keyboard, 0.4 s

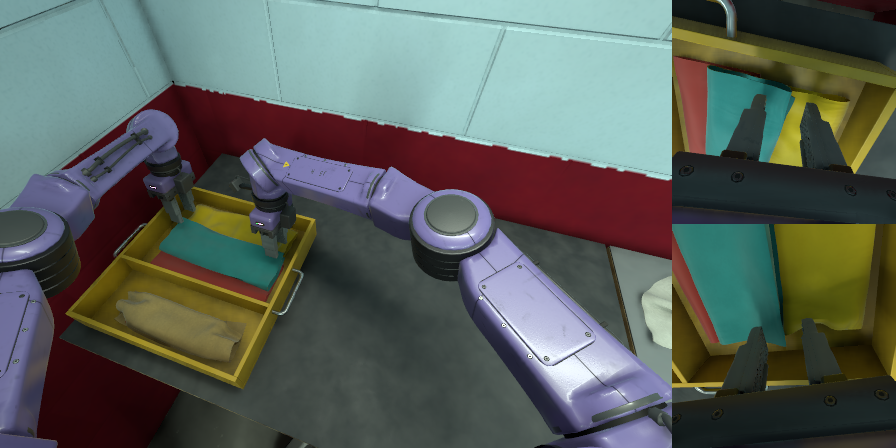R -134 577 398, -5 99 -14, 33 15 93, 36. L -375 579 498, -5 99 -14, 32 15 94, 36. Base. Head -3 52. Camera 642, 0 78 62, 100 0 0

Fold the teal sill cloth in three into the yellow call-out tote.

R> d13 r39 s11 i3 l1 z24 L> a3 r39 s10 i3 l1 z24
